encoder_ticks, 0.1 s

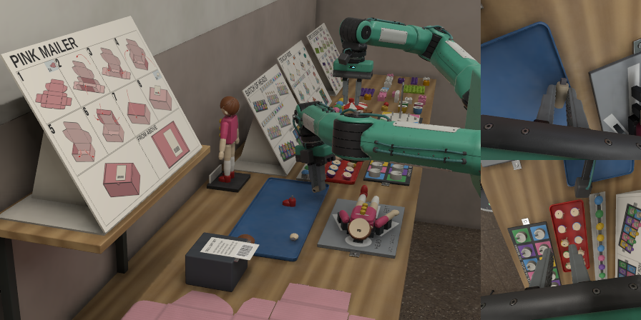R joints 131 74 -111 121 109 -101 -33, 436 -386 254, -1 -1 -100, 98 -18 -1, 23. L joints 88 -19 -99 58 100 -92 126, 520 -222 40, -16 13 -98, -76 62 21, 16. Torso joints 554. Base. Camera 538 1589 773, 11 -93 -34, -99 -12 1
3538,2893,787,3425,3285,895,1672,23,3049,1836,922,2702,3186,1006,3484,16,554,0,0,2048

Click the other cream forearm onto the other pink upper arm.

3542,2891,787,3423,3288,893,1672,23,3076,1897,918,2833,3159,1024,3299,0,551,0,0,2048
